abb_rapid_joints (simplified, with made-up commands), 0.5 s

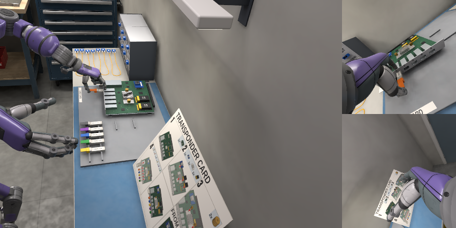R joints 38 75 41 139 -115 95 -42, 422 -356 413, 86 43 -27, 35 -89 -30, 96, tips 15 -12 123, 21 106 124, 4 106 125, -13 107 122. L joints 113 78 -107 116 40 -43 62, 517 317 48, 15 0 -99, -99 3 -15, 38, tips 15 -13 125, 14 -89 125, 7 -43 72, -10 -40 64. Torso joints 440. Base. Camera 488 -845 815, 28 74 -61, 96 -27 11
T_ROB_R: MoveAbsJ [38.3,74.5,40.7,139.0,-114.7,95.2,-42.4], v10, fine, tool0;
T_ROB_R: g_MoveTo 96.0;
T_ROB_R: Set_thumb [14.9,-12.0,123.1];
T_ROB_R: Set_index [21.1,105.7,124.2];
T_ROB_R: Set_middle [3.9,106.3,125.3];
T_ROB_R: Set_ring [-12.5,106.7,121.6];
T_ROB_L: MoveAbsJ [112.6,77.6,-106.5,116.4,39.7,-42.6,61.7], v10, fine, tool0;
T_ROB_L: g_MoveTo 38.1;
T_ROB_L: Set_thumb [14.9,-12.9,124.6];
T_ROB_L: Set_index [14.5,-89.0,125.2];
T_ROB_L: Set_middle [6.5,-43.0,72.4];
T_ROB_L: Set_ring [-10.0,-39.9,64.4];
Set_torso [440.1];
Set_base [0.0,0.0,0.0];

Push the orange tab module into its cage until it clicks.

T_ROB_R: MoveAbsJ [38.4,74.4,40.9,139.1,-114.7,95.4,-42.5], v10, fine, tool0;
T_ROB_L: MoveAbsJ [113.3,77.5,-106.5,116.4,41.8,-43.6,60.3], v10, fine, tool0;
T_ROB_L: g_MoveTo 26.4;
T_ROB_L: Set_thumb [15.0,-13.9,124.8];
T_ROB_L: Set_index [16.0,-60.8,123.8];
T_ROB_L: Set_middle [6.5,-43.3,74.2];
T_ROB_L: Set_ring [-10.1,-40.6,66.4];
